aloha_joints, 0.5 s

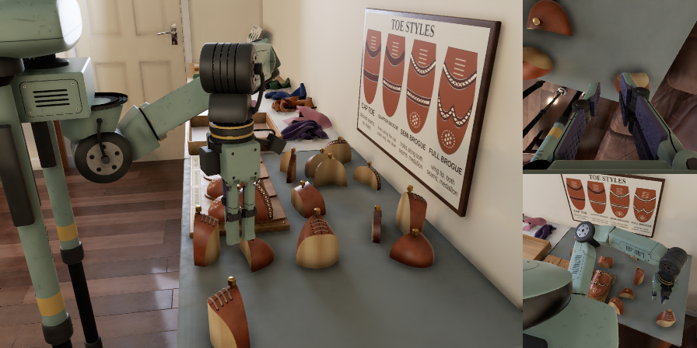R joints -10 112 69 119 60 96 -125, 434 -309 967, 0 1 -100, 18 -98 -1, 26. Torso joints 594. Base. Camera 309 -907 1312, 25 89 -39, 96 -28 -1
[-0.177, 1.953, 1.208, 2.082, 1.056, 1.682, -2.182, 0.22, 0.594, 0.000, 0.000, 0.000]

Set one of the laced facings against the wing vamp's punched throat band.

[0.020, 1.940, 1.292, 1.987, 1.121, 1.660, -2.316, 0.22, 0.595, 0.000, 0.000, 0.000]
